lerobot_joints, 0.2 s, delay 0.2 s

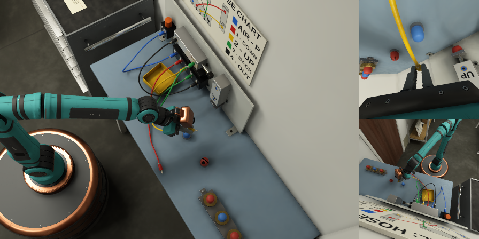R joints 38 -3 109 -21 27 26, 606 -472 118, 48 -58 -66, 77 64 0, 13. Camera 160 -844 1600, 28 27 -92, 72 -69 2
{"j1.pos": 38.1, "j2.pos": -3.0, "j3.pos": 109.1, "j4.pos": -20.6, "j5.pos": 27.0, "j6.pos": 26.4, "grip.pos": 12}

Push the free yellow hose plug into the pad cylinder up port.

{"j1.pos": 37.4, "j2.pos": -1.4, "j3.pos": 106.7, "j4.pos": 14.3, "j5.pos": 27.0, "j6.pos": -18.7, "grip.pos": 0}
